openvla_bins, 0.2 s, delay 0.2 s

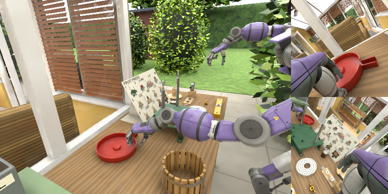R 497 -234 1149, 4 93 37, -100 1 7, 71, tips 15 4 124, 24 90 126, 6 89 126, -10 40 65. L -45 216 784, -26 88 41, 95 31 -6, 25, tips 15 -27 125, 21 -67 125, 4 -67 125, -12 -67 121. Base. Camera 529, -4 -93 -37

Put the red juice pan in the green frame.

128 128 128 128 128 128 186 128 128 128 128 128 128 128 128 128 128 128 128 128 133 129 128 128 128 68 128 128 128 128 128 128 128 128 128 128 128 128 128 128 128
